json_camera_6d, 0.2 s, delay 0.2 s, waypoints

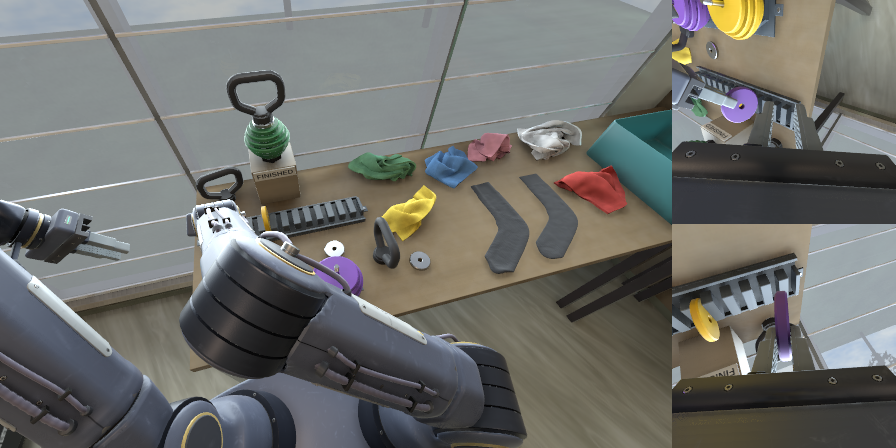R -303 5 712, -41 5 91, -91 4 -41, 14. L -457 57 597, 51 35 79, -82 48 32, 22. Base. Camera 756, 0 -60 -80
{"right": {"position": [-0.303, 0.005, 0.712], "rotation": [0.057, 0.998, -0.026, -0.909, 0.041, -0.415], "gripper": 0.014}, "left": {"position": [-0.457, 0.057, 0.597], "rotation": [0.271, 0.804, -0.528, -0.816, 0.483, 0.317], "gripper": 0.022}, "base": [0.000, 0.000, 0.000]}

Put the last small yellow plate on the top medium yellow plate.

{"right": {"position": [-0.243, 0.015, 0.692], "rotation": [-0.022, 0.993, -0.118, -0.819, -0.086, -0.567], "gripper": 0.000}, "left": {"position": [-0.407, 0.037, 0.638], "rotation": [0.276, 0.824, -0.495, -0.873, 0.431, 0.230], "gripper": 0.022}, "base": [0.000, 0.000, 0.000]}
